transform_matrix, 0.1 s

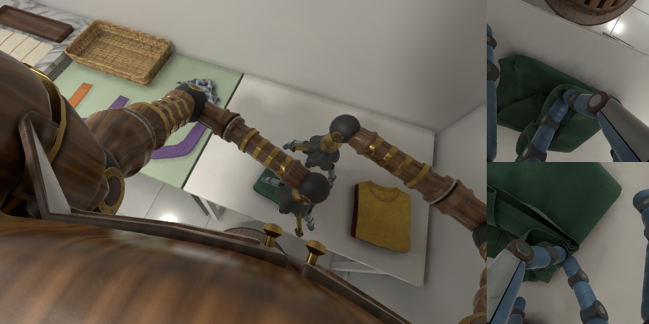R 515 -80 78, -4 12 -99, 91 -40 -9, 0, tips 0 -18 177, 115 0 177, 0 2 179, -116 0 177. L 346 -48 77, 8 11 -99, -91 42 -3, 0, tips 0 5 179, 126 0 173, 0 -14 177, -115 0 177. Base. Camera 92 21 916, 38 15 -91, 37 -93 0
right matrix: 0.407 0.912 -0.044 0.515 0.908 -0.399 0.125 -0.080 0.096 -0.091 -0.991 0.078; gripper: 0.000; thumb: 0.000 -0.018 0.177; index: 0.115 0.000 0.177; middle: 0.000 0.002 0.179; ring: -0.116 0.000 0.177
left matrix: -0.412 -0.908 0.083 0.346 -0.902 0.419 0.108 -0.048 -0.133 -0.030 -0.991 0.077; gripper: 0.000; thumb: 0.000 0.005 0.179; index: 0.126 0.000 0.173; middle: 0.000 -0.014 0.177; ring: -0.115 0.000 0.177
base: 0.000 0.000 0.000

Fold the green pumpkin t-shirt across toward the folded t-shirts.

right matrix: 0.413 0.910 -0.035 0.514 0.905 -0.406 0.127 -0.093 0.102 -0.084 -0.991 0.065; thumb: 0.000 0.003 0.164; middle: 0.000 -0.031 0.153
left matrix: -0.416 -0.905 0.083 0.344 -0.899 0.423 0.109 -0.060 -0.134 -0.029 -0.991 0.064; thumb: 0.000 -0.020 0.161; index: 0.129 0.000 0.171; middle: 0.000 0.017 0.155
